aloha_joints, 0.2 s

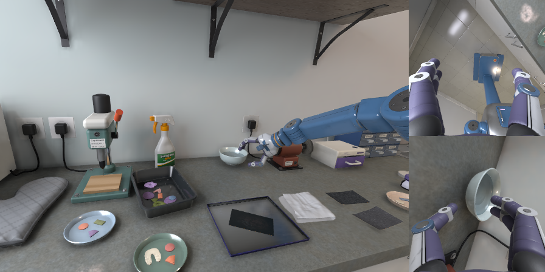R joints 135 60 59 12 -23 -66, 658 -693 61, 78 -10 -61, 61 -7 79, 60, tips 0 -45 146, 12 33 147, -12 33 147. L joints 161 0 73 0 -88 90, 547 225 310, 0 0 -100, 0 -100 0, 126, tips 0 75 145, 12 -74 147, -12 -74 147. Torso joints 685. Camera 364 84 380, 53 -80 -29, -82 -56 5
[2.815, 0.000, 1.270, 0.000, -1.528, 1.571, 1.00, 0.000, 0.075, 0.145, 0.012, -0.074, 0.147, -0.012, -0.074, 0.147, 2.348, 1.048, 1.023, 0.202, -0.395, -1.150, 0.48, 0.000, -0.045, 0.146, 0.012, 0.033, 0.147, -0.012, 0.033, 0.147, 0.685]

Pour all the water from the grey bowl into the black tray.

[2.814, 0.000, 1.269, 0.000, -1.529, 1.571, 1.00, 0.000, 0.075, 0.145, 0.012, -0.074, 0.147, -0.012, -0.074, 0.147, 2.289, 1.030, 1.001, 0.329, -0.392, -1.237, 0.32, 0.000, -0.034, 0.146, 0.012, 0.021, 0.147, -0.012, 0.021, 0.147, 0.685]
